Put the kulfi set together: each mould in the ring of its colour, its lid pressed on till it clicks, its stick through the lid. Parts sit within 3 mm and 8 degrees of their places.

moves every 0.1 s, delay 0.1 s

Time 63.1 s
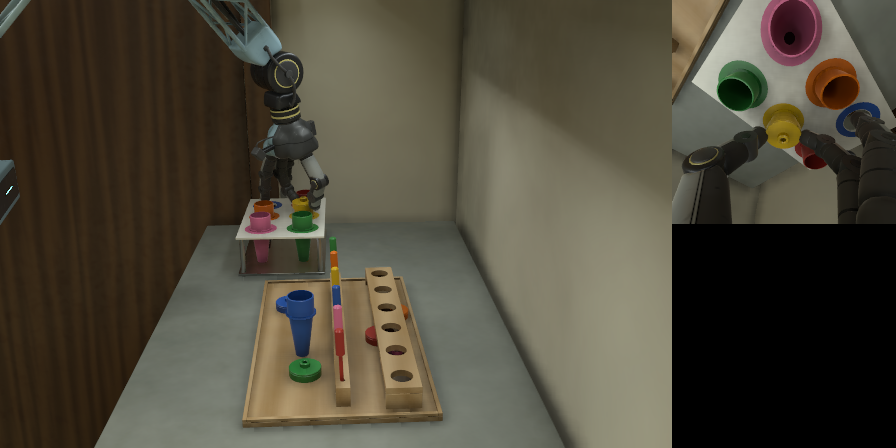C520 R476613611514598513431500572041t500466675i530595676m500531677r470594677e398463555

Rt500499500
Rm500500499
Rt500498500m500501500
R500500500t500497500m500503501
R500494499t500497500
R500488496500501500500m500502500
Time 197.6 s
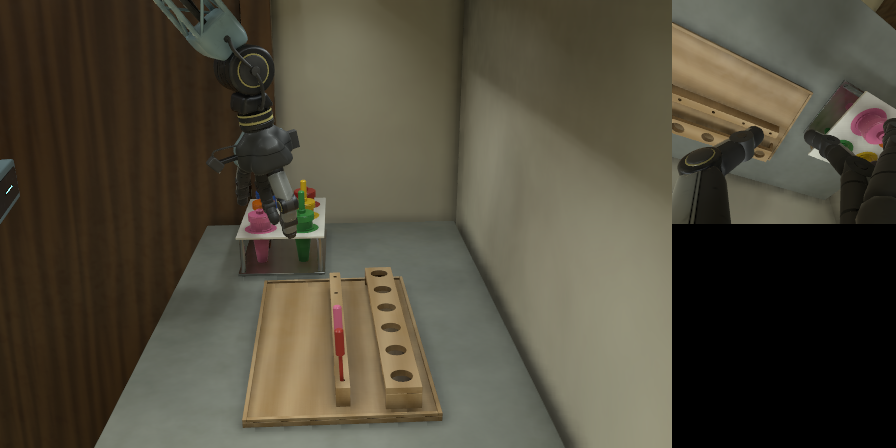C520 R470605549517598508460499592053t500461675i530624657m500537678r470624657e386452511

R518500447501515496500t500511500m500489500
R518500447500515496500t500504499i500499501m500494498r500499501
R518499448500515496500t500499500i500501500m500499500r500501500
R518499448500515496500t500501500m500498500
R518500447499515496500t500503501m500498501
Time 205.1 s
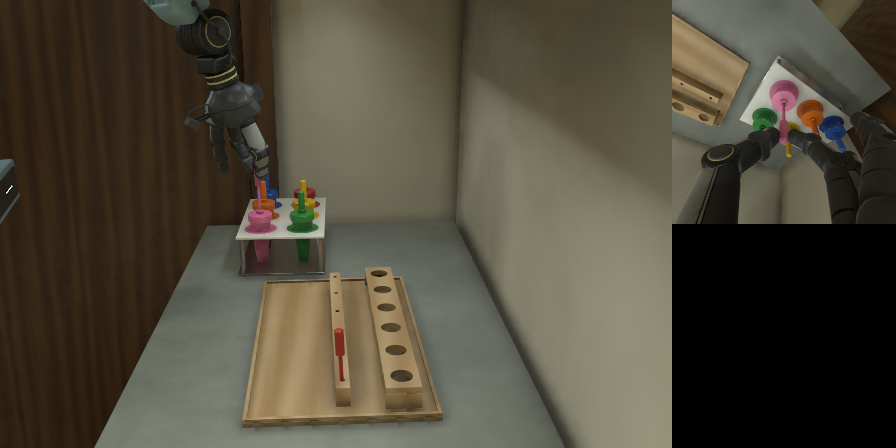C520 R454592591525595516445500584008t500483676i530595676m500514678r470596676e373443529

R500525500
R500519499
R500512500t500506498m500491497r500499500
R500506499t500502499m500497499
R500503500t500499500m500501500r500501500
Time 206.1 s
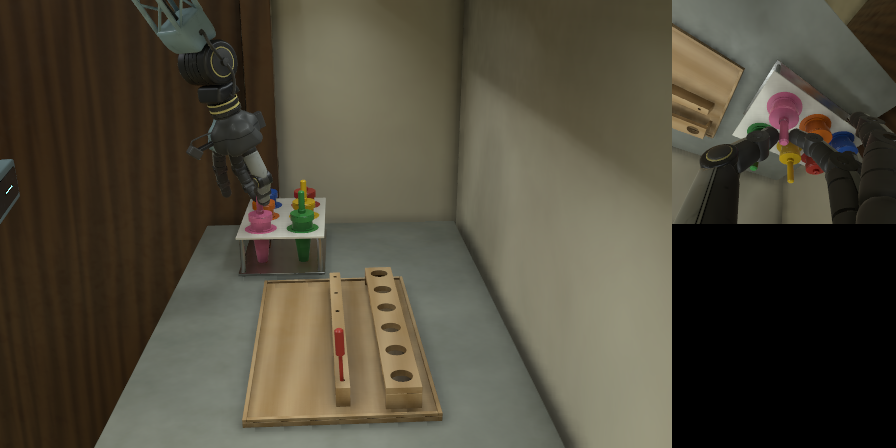C520 R454604590525595516445500584012t500481676i530595676m500517679r470596676e381447533

R500500500t500496500i500520489m500504500r500517490
Ri500520488r500522486
Ri500518488r500518488
R500495500i500511491r500512491
R500489500i500508494r500506495
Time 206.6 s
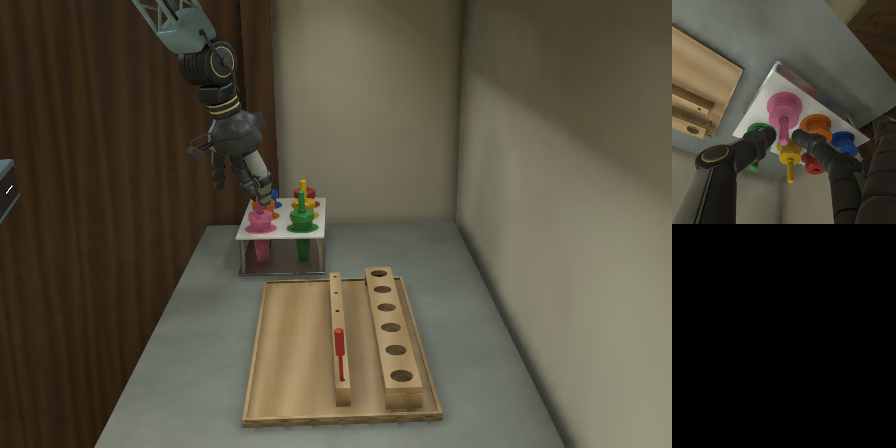C520 R454604590525595516445500584021t500477676i530618662m500521679r470620661e381447533

R502482493500501500500r500503497
R504478485500503500500i500502498r500502498
R509481470500506500500
R512488458500509500500i500501499r500501499
R516496449500511500500i500503497
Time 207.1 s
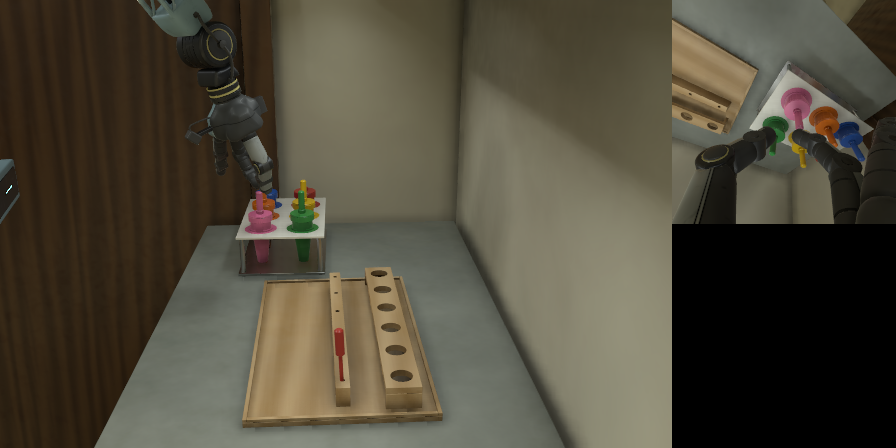C520 R456595582526595515450501587021t500477676i530620661m500521679r470624657e375444528

R516501447501511500500i500503497
R516504447500511499500t500498500i500505496m500502500
R516505446500511499500
R516505448500511499500i500505496
R516505447500512499500i500503497
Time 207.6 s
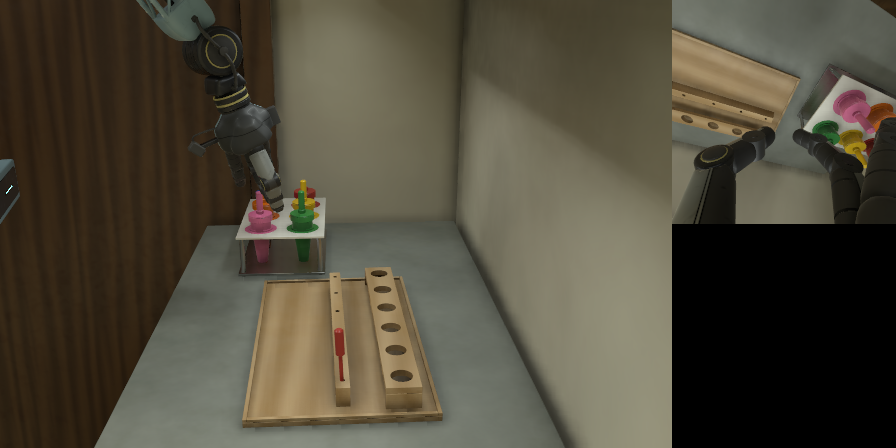C520 R465596555529595510468500595024t500476676i530623659m500522679r470624657e373444519

R516505447499512499500i500501499
R515504447499511500500
R515505447500511500500
R516505446500511499500
R516505447499511499500
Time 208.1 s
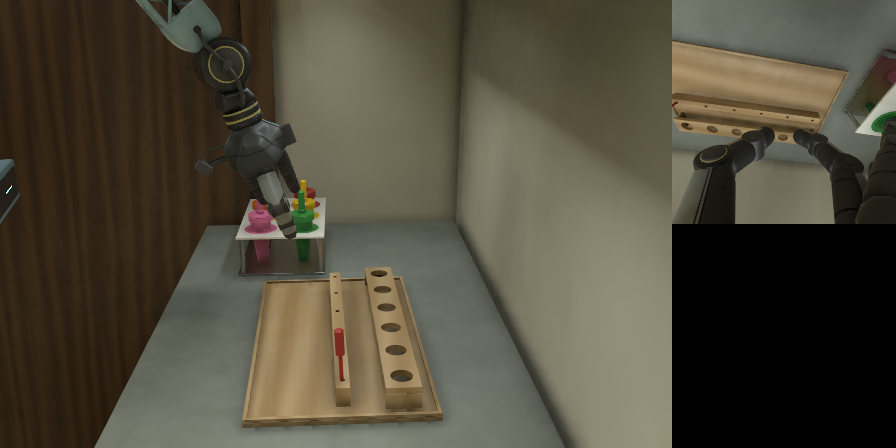C520 R474598528531595505488499599024t500475676i530625657m500523679r470624657e376446510

R516504449499511499500
R516505447500512499500
R516505447500511499500
R515505447499511499500
R516504448499511499500
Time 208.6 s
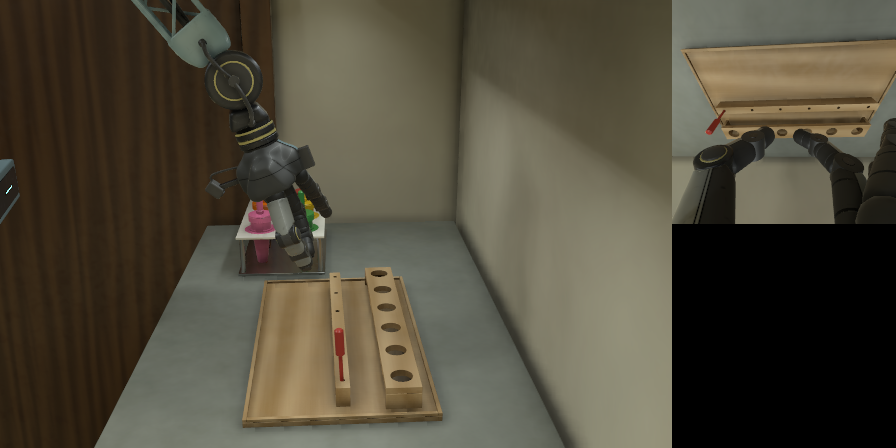C520 R483601501533595498507499600024t500475676i530625657m500523679r470624657e381450501

R516505448499512499500
R516506447499511499500
R515508450499510499500
R514508453499510499500
R511509464500508499500
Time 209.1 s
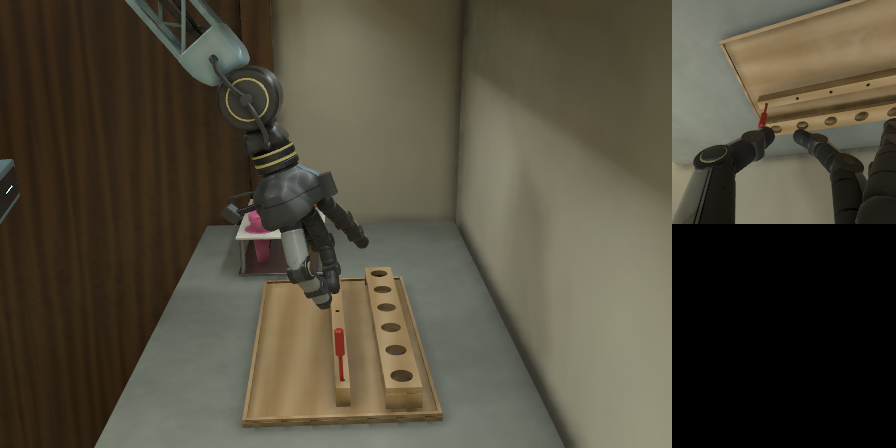C520 R491604475532594491526500596024t500475676i530625657m500523679r470624657e387457493

R507508477499505499500
R503506489
R501502497499501500500
hold
hold
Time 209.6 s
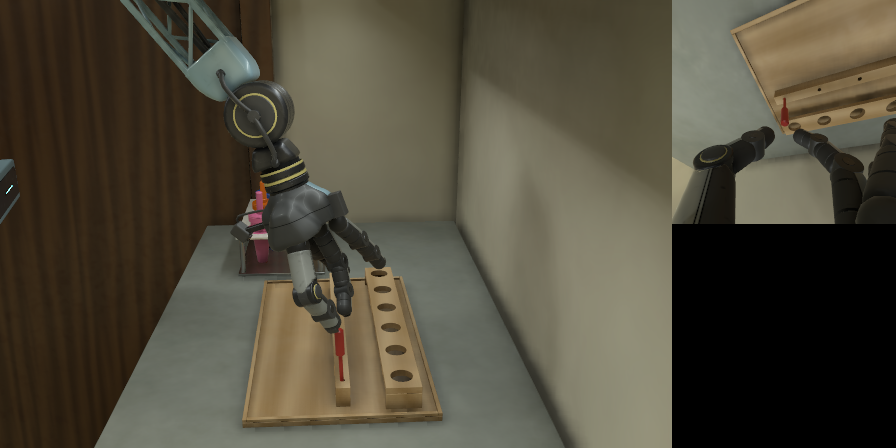C520 R494607466532594489533500594024t500475676i530625657m500523679r470624657e391461490

R500503501
R499507502499500500500t500502500m500497499
R499514501498500500500t500505500m500494499
R499518501498500501500t500505500
R500517501t500505500m500495500
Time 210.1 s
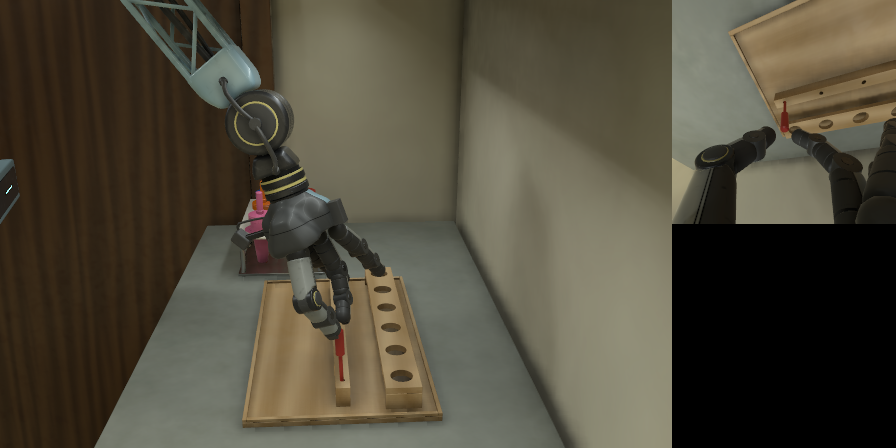C520 R494611466532594487533502594018t500478676i530625657m500519678r470624657e393462491

R501511500t500505500m500496500
R500505499t500505500m500496500
Rt500505500m500495500
R499500500t500502499i500499501m500496499r500499501
Rt500504498i500496504m500492497r500495505
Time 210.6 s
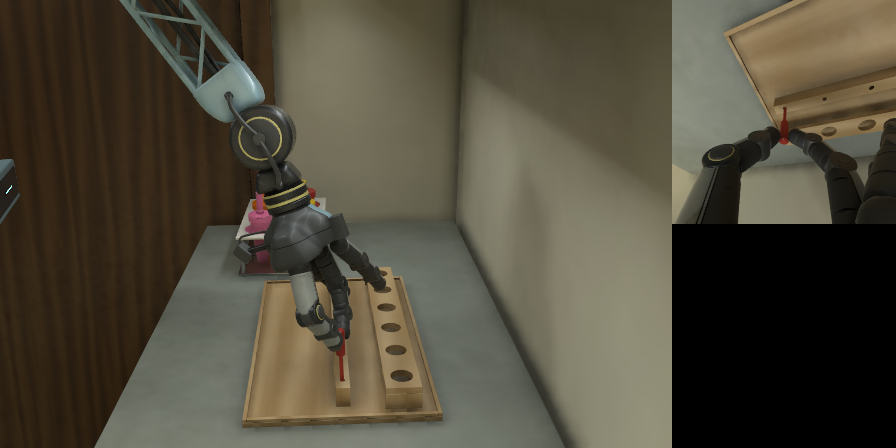C520 R494615466531594486533503594009t500483676i530625657m500515679r470624657e397464492

R500499500t500506497i500493506m500489495r500493506
R500493500i500491507r500493506
R500485500t500508497i500490507m500488495r500492506
R500475500i500494505r500492506
R500469502i500498501r500492506
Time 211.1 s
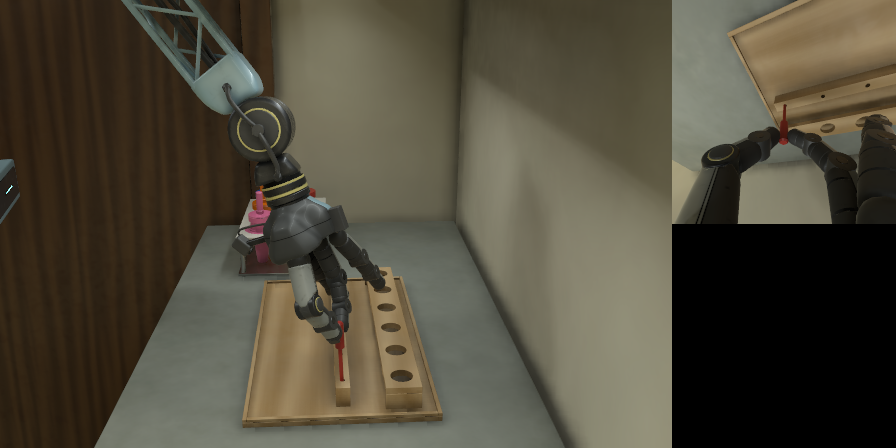C520 R494611466531594486533503594008t500483676i530609670m500514678r470615665e395463492

R499468512500498500500i500501500r500492505
R498472525500495500500i500499501r500492505
R497477540500491500500i500497502
R497481550501489500500i500499501r500494503
R496484556501488501500
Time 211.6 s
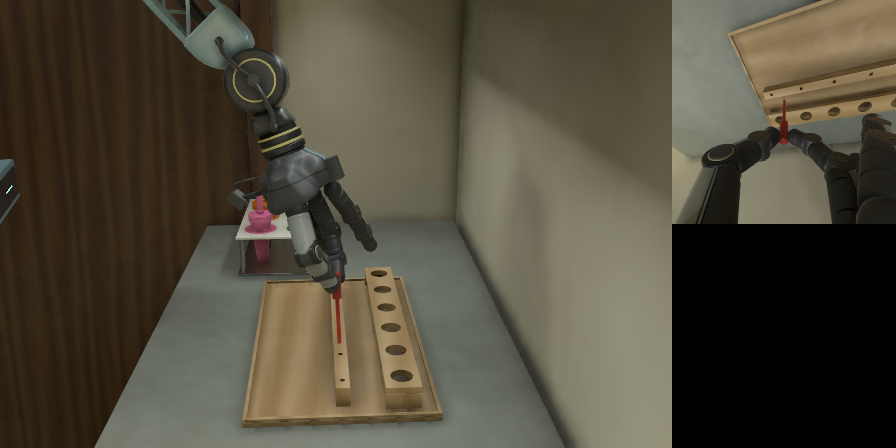C520 R493597478533594489524503597008t500483676i530607671m500514678r470604672e386455496

R496487557501488501500
R495489557500487501500r500496502
R495490557501487501500
R496489557501487501500r500496502
R496490556501488501500
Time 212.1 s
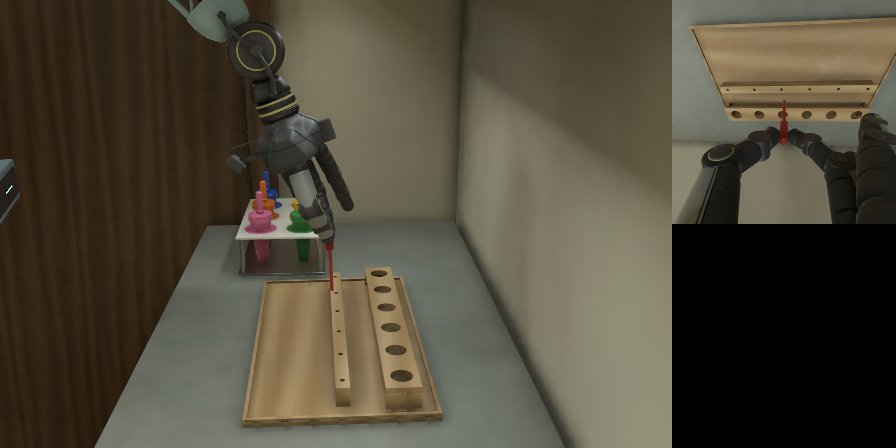C520 R490591507533594497502502600008t500483676i530606671m500514678r470598675e380450504

R496490557501488501500
R496490558501488501500
R496489557501487501500
R496490557500487501500
R496490557500487500500
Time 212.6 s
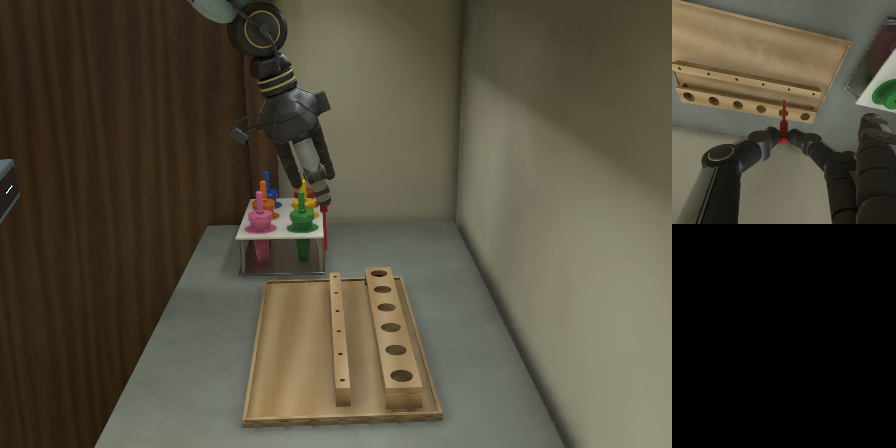C520 R487585537532595505480502598008t500483676i530606671m500514678r470596676e378447510

R496490558501487500500
R495490557501488501500
R496490556501488501500
R496490557501487501500
R496490557500487501500
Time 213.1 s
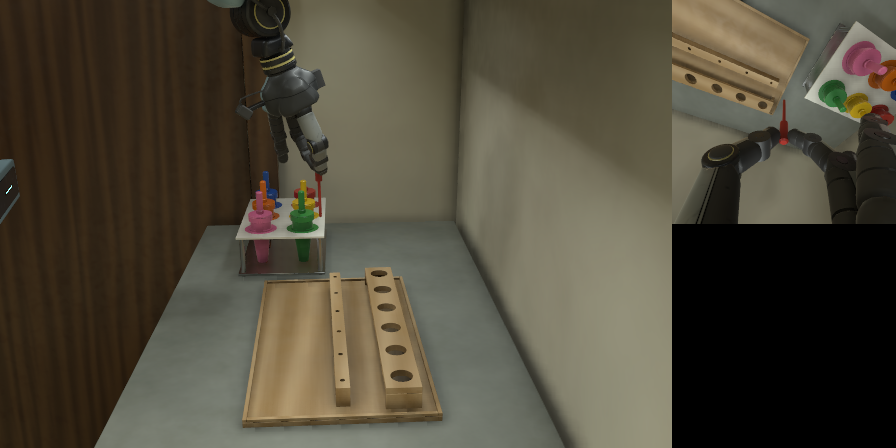C520 R484580566529595512459501591008t500483676i530606671m500514678r470596676e379447517

R496489557500487500500
R496490558500488500500
R496490557501488501500
R496490557501488501500
R496490557501487501500
